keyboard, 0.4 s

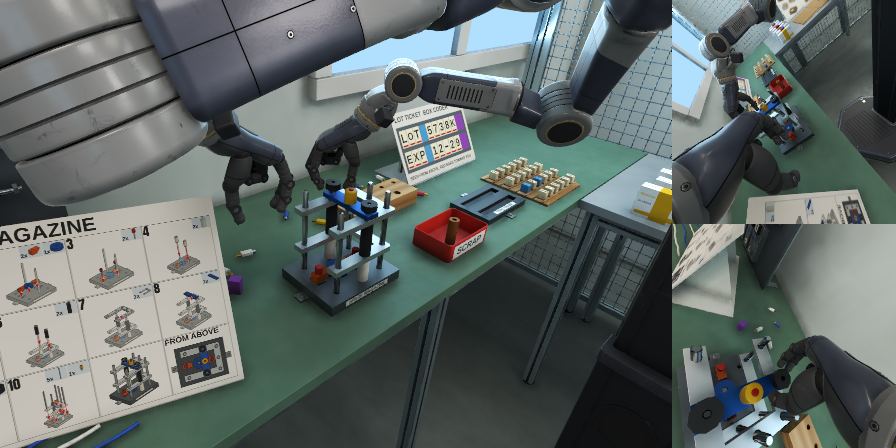R 15 402 825, 0 100 0, -99 0 10, 37, tips 16 21 124, 24 72 126, 7 73 125, -10 41 66, -21 39 59. L -95 327 574, 0 100 0, -76 0 -65, 50, tips 16 -15 124, 23 -79 125, 6 -79 125, -10 -40 66, -22 -39 60. Base. Camera 608, 3 52 86, 100 -5 0

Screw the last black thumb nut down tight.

R> d1 f1 q44 ring 0 -1 0
